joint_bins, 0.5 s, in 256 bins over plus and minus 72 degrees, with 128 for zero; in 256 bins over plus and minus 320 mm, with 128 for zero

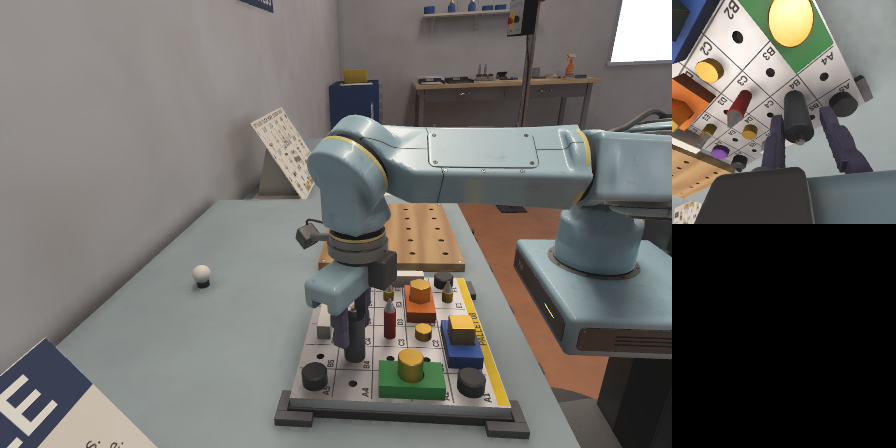R joints -75 72 -87 75 36 112 171, 522 402 59, 0 0 -100, 46 89 0, 36. Torso joints 465. Base. Camera 489 820 359, 12 -92 -38, -99 -12 -5

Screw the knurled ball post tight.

133 119 145 124 121 113 73 128 128 128 128 128
